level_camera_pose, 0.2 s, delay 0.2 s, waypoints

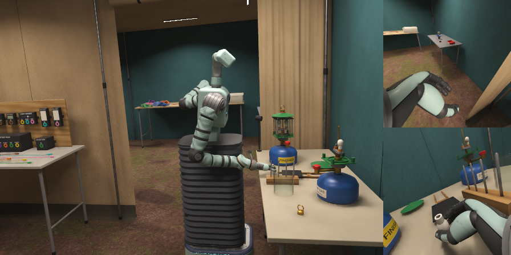R 448 604 1711, 73 41 55, 60 0 -80, 20, tips 13 21 105, 18 54 106, 3 55 105. L 236 251 2481, 60 74 -32, -26 -19 -95, 30, tips 13 -18 104, 18 -61 105, 3 -60 105. Base. Camera 638, -1 18 98, 100 7 0
R612651678573541555560500420020t500500500i500500500m500500500 L559563870560574468474481405030t500500500i500500500m500500500 B500500500

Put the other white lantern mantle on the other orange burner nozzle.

R612649678573541555561500421006t501508498i500494498m500499500 L559563870560574468474480405030m500499500
